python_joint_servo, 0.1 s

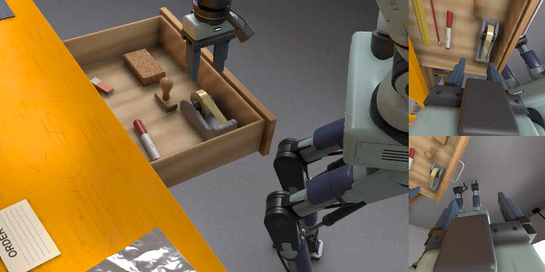R joints -30 0 -7 103 -23 77 26, 287 -151 1003, 0 0 -100, 0 -100 0, 94. L joints -3 17 12 113 -34 50 -10, 319 140 835, 0 0 -100, -70 -71 0, 52. Torso joints 250. Camera 171 1007 1503, 11 -71 -70, -97 -23 8
right.servo_j([-0.522, 0.003, -0.125, 1.798, -0.396, 1.336, 0.459])
right.gripper.move(0.094)
left.servo_j([-0.044, 0.296, 0.215, 1.980, -0.590, 0.875, -0.174])
left.gripper.move(0.052)
torso.move(0.250)

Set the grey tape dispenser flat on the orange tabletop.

left.servo_j([-0.085, 0.381, 0.190, 2.019, -0.664, 0.783, -0.060])
left.gripper.move(0.074)
